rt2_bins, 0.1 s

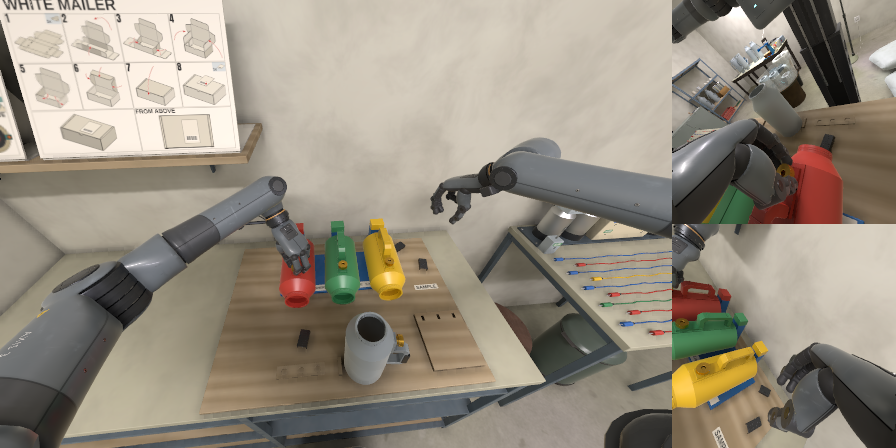R 591 -345 335, 0 0 -100, 91 42 0, 32, tips 17 23 124, 26 71 124, 6 71 125, -13 40 67. L 558 77 195, 0 0 -100, 73 69 0, 16, tips 18 -31 123, 25 -62 124, 6 -65 125, -13 -40 60. Base. Head -5 41. Camera 135 -7 723, 75 -6 -66, -9 -100 0

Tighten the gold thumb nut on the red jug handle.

0 128 128 128 128 128 128 171 128 128 128 128 128 128 128 128 128 128 128 128 128 128 128 128 128 133 210 128 130 129 128 127 129 128 127 128 128 128 128 128 128 128 128 128
